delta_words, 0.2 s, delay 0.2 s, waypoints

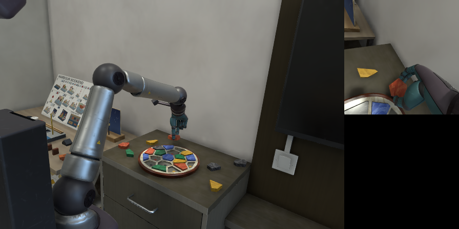R 43 488 1127, 0 99 -11, 16 11 98, 43, tips 15 17 124, 23 76 125, 6 75 125, -10 43 55, -22 42 51. Base. Camera 548, 2 32 95, 100 -6 0

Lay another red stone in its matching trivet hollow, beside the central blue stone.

R left 5 near 100 tipnear 2 cw 23 tipright 4 close 14t501513498i499492499m499494498r500500500l501499501 B500500500
